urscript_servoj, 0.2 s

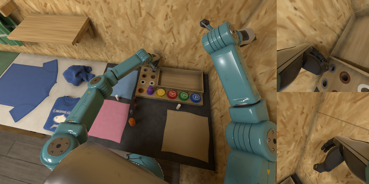R joints 105 -2 -60 53 15 -98 87, 715 -92 403, 49 -1 -87, 59 -73 34, 58, tips 15 10 124, 21 83 126, 4 83 126. L joints 78 25 -64 52 50 -52 20, 729 241 81, 7 1 -100, -99 11 -7, 11, tips 15 -33 124, 21 -59 125, 4 -59 124. Torso joints 270. Base. Camera 189 11 781, 38 28 -88, 50 -86 -6
servoj([1.8279, -0.0303, -1.0514, 0.9230, 0.2615, -1.7109, 1.5220]) # right
rq_move(102) # right
set_thumb([0.015, 0.010, 0.124]) # right
set_index([0.021, 0.083, 0.126]) # right
set_middle([0.004, 0.083, 0.126]) # right
servoj([1.3578, 0.4383, -1.1137, 0.9049, 0.8792, -0.9090, 0.3572]) # left
rq_move(226) # left
set_thumb([0.015, -0.033, 0.124]) # left
set_index([0.021, -0.059, 0.125]) # left
set_middle([0.004, -0.059, 0.124]) # left
set_torso([0.270])
set_base([0.000, 0.000, 0.0000])

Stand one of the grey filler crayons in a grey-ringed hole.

servoj([1.8276, -0.0296, -1.0513, 0.9238, 0.2616, -1.7110, 1.5219]) # right
rq_move(101) # right
servoj([1.3653, 0.4189, -1.1066, 0.8600, 0.9081, -0.9135, 0.3241]) # left
rq_move(255) # left
set_thumb([0.016, -0.041, 0.122]) # left
set_index([0.020, -0.054, 0.123]) # left
set_middle([0.004, -0.057, 0.123]) # left
